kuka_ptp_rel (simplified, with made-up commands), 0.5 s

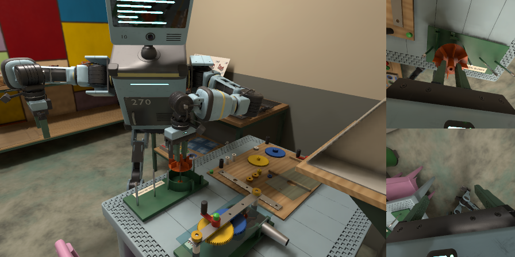R joints 143 81 -100 125 -81 97 -82, 393 -388 931, 1 0 -100, -81 -58 -1, 110. L joints 112 33 -79 106 84 -98 -71, 491 128 858, -1 0 -100, 61 -79 0, 22. Torso joints 337. Base. Camera 1263 96 1308, -91 9 -40, 9 100 2

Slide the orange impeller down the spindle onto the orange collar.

L: PTP_REL {A1 0.74, A2 0.06, A3 0.58, A4 0.39, A5 0.58, A6 -0.80, A7 0.33}
L: GRIP(22.0)
